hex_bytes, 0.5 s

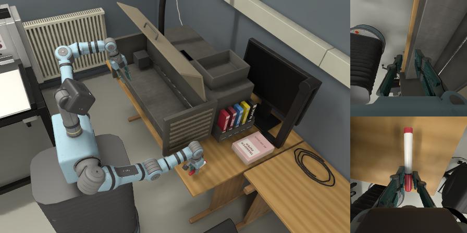R 180 1349 866, 9 99 11, 67 2 -74, 19. L -236 1086 1315, 29 96 -4, 74 -20 64, 30. Camera 2112, 4 73 68, 100 -5 0

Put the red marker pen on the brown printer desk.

7BA80D9697EA7E37FAFFF9C9A7475E7ADB379F5BF5
